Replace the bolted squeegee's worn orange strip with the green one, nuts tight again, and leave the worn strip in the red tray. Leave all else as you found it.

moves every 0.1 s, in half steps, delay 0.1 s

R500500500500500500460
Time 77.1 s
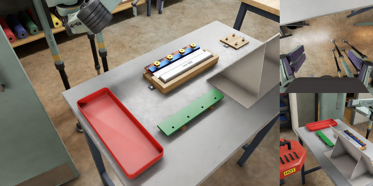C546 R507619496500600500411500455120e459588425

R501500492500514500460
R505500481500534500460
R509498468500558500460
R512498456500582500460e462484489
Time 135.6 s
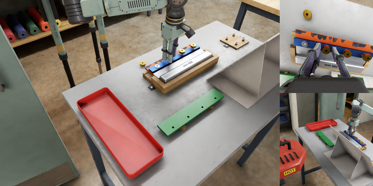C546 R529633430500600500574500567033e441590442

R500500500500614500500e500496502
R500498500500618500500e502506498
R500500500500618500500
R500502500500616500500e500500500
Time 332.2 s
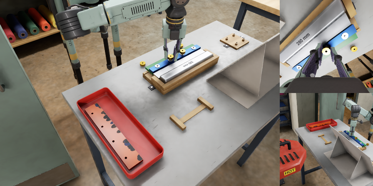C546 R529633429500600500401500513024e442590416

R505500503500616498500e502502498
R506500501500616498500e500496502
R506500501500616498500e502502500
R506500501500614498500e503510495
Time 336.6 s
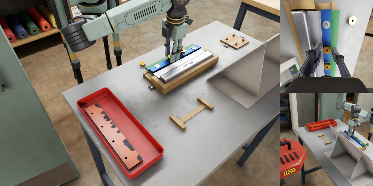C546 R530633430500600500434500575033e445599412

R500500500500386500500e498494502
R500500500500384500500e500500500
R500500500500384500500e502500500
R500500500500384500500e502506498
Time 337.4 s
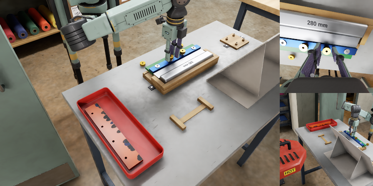C546 R530633430500600500438500422033e445599412

R500500500498390500500
R500500500500434500500
R500500500500478500500
R500500500
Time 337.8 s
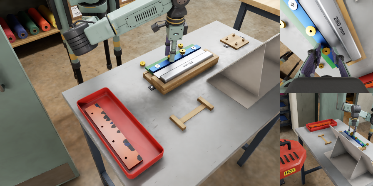C546 R530633430500600500507500400033e447602411

hold
R500500500500500500482
hold
hold
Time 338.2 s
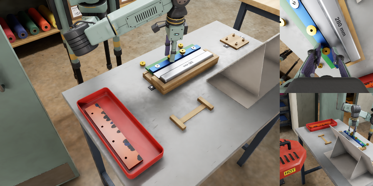C546 R530633430500600500509500400033e447602411

hold
hold
hold
hold
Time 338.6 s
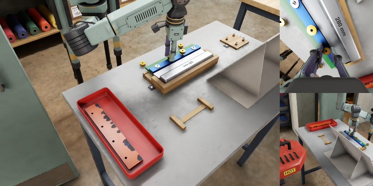C546 R530633430500600500509500400024e447602411

hold
R500500500500504500500
R500500500500524500500
R500500500500548500500
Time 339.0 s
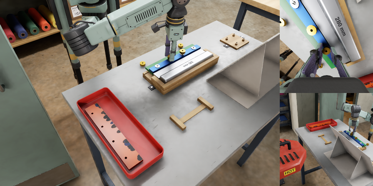C546 R530633430500600500507500400024e447602411

R500500500500578500500
R500500500500602500500e484456516
R500500500500612500500
R500500502500618500500
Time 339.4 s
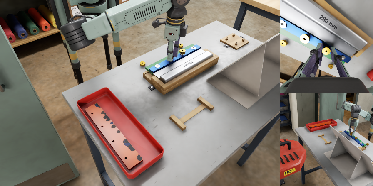C546 R530633429500600500454500411024e444596413

R502500502500618500500e495482509
R502500502500616500500e500494502
R502500502500616500500e500498500
R502500502500614500500e502502500
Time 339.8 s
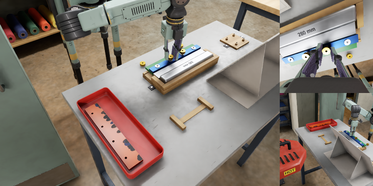C546 R530633429500600500402500480024e442591416

R504500501500614500500e502498502
R504500501500616500500e504502499
R504500501500616500500e502496502
R506500501500616498500e502500500
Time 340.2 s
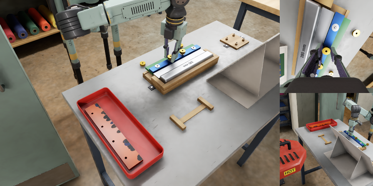C546 R529633429499600500422500563024e442591416

R506500501500614498500e502502498
R506500501500616498500e502502500
R506500499500618498500e504508497
R506500499500618498500e502504498
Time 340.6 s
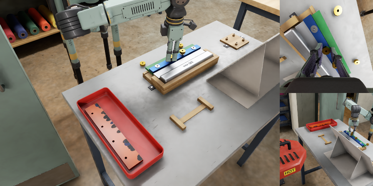C546 R529633430499600500498500600024e442590416

R506500499498616498500e502500500
R506500497498616498500e502502500
R506500497498616498500e500496502
R506500497498618500500e502500500
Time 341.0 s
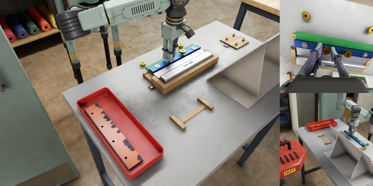C546 R529633430500600501576500565024e442591416

R506500497498616500500e502496502
R504500497498616500500e500500500
R504500497498616500500e500500500
R504500497500616500500e500496502
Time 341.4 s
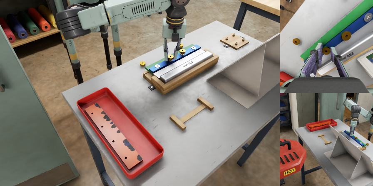C546 R530633430500600500599500483024e442590416

R502500498500616500500e494478511
R502500498500608500500
R502500498498566500500
R502500498498522500500
